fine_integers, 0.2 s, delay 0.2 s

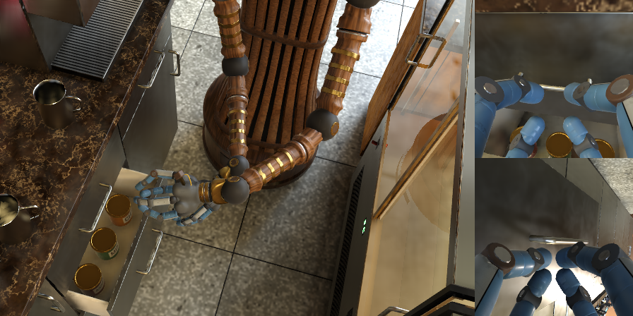R 765 -166 565, 74 -54 -39, 65 48 59, 14, tips 0 -17 179, 17 0 178, 0 17 179, -17 0 178. L 856 -241 893, 24 -94 -24, -69 -34 64, 38, tips 0 29 179, 29 0 178, 0 -29 178, -29 0 179. Camera 1448 121 2325, -49 -8 -87, -26 96 6
76529,-16596,56483,12072,15559,378,1392,0,-1674,17879,1677,-10,17827,3,1678,17856,-1677,-8,17826,85573,-24067,89282,18012,-5541,7651,3805,0,2894,17861,2854,0,17834,-1,-2870,17835,-2910,3,17879

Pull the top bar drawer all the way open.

76495,-16609,53006,12073,15563,384,1449,0,-1698,17892,1713,0,17845,3,1715,17874,-1713,3,17844,85589,-24064,85778,18014,-5541,7654,3818,0,2881,17883,2891,0,17850,-1,-2908,17850,-2907,3,17847
